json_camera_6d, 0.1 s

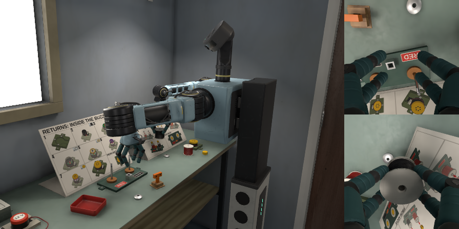R -69 91 1539, -3 97 24, -98 -8 20, 32, tips 19 -25 130, 19 24 130, -19 26 131, -19 -26 131. L -180 200 1194, -3 97 24, -72 15 -68, 42, tips 18 29 131, 19 -29 131, -19 -29 131, -19 29 131. Base. Camera 622, 3 -97 -24
{"right": {"position": [-0.069, 0.091, 1.539], "rotation": [-0.209, 0.233, -0.950, -0.977, -0.078, 0.196], "gripper": 0.032, "thumb": [0.019, -0.025, 0.130], "index": [0.019, 0.024, 0.130], "middle": [-0.019, 0.026, 0.131], "ring": [-0.019, -0.026, 0.131]}, "left": {"position": [-0.180, 0.200, 1.194], "rotation": [0.698, 0.192, -0.689, -0.715, 0.150, -0.683], "gripper": 0.042, "thumb": [0.018, 0.029, 0.131], "index": [0.019, -0.029, 0.131], "middle": [-0.019, -0.029, 0.131], "ring": [-0.019, 0.029, 0.131]}, "base": [0.000, 0.000, 0.000]}

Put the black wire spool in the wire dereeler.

{"right": {"position": [-0.069, 0.091, 1.539], "rotation": [-0.211, 0.232, -0.949, -0.977, -0.078, 0.198], "gripper": 0.018, "thumb": [0.018, -0.015, 0.127], "index": [0.019, 0.008, 0.126], "middle": [-0.019, 0.008, 0.125], "ring": [-0.019, -0.008, 0.125]}, "left": {"position": [-0.180, 0.201, 1.194], "rotation": [0.698, 0.193, -0.690, -0.716, 0.151, -0.682], "gripper": 0.042, "thumb": [0.018, 0.030, 0.131], "index": [0.019, -0.029, 0.131], "middle": [-0.019, -0.029, 0.131], "ring": [-0.019, 0.029, 0.131]}, "base": [-0.001, 0.051, 0.000]}
